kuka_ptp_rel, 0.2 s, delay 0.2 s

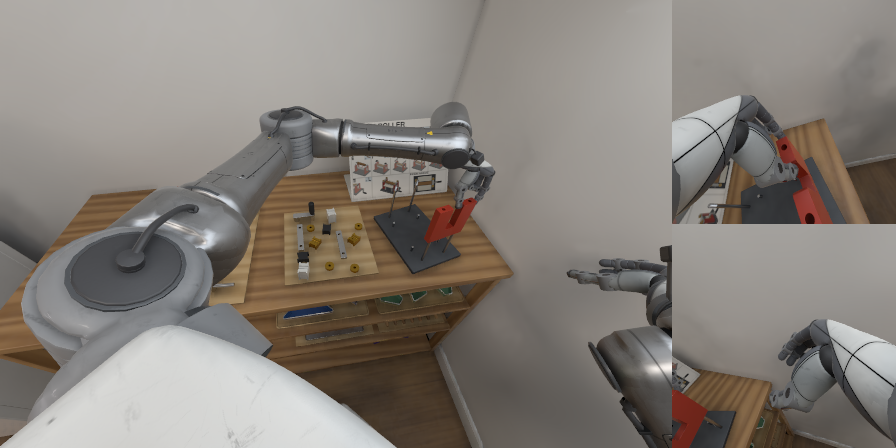R joints 27 35 -30 140 6 -101 111, 588 -187 307, 50 50 -70, 70 -71 -1, 50, tips 13 18 134, 25 84 135, 6 84 136, -11 84 132. L joints 72 43 -67 93 72 -55 37, 730 49 245, -15 -14 -98, -84 54 5, 25, tips 14 -21 134, 16 -76 135, 7 -49 68, -11 -46 61. Torso joints 852. Base. Head 36 47. Camera 122 46 690, 55 40 -73, 59 -81 0

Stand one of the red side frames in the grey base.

R: GRIP(49.5)
L: PTP_REL {A1 -2.33, A2 -1.46, A3 -0.78, A4 -1.70, A5 -2.20, A6 2.00, A7 -0.54}
L: GRIP(9.3)
L: SET_thumb({thumb_x 0.0, thumb_y 0.0, thumb_z -1.0})
